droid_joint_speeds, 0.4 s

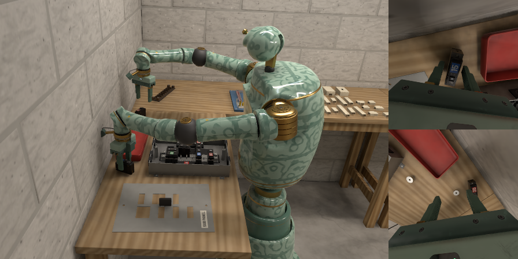R joints 105 38 -94 63 -122 112 108, 610 -320 1015, 1 0 -100, 87 -50 1, 62. L joints 89 4 -85 39 113 -102 42, 636 97 896, 0 0 -100, -41 -91 0, 43. Torso joints 305. Base. Camera 380 1212 1661, -2 -88 -47, -100 0 4

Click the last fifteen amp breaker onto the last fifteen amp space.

[0.00, 0.00, 0.00, 0.00, 0.00, 0.00, 0.00, 0.44, 0.00, -0.01, 0.00, -0.02, -0.01, 0.01, -0.01, 0.97, 0.000, 0.000, 0.000, 0.000]
